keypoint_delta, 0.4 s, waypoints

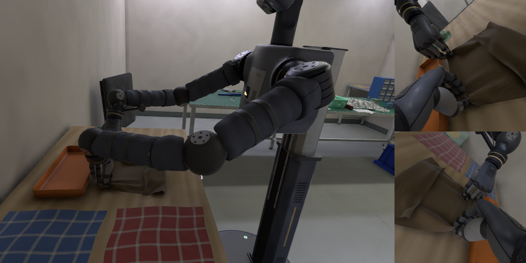R -277 439 823, 0 100 0, 7 0 -100, 0, tips 15 38 125, 21 51 126, 4 49 126, -12 47 122, -28 49 109. L -257 464 674, 0 100 1, 24 1 -97, 19, tips 15 -28 124, 21 -62 125, 4 -64 125, -13 -58 122, -28 -60 109. Base. Camera 1279, 3 36 93, 100 -9 0

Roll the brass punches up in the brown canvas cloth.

R500500502501500497501500497t502520493i499490496m501494497r500500500l500500500 L498501506495499521505499484t501484497i500508498m500504499r500500500l500500500 B500500500
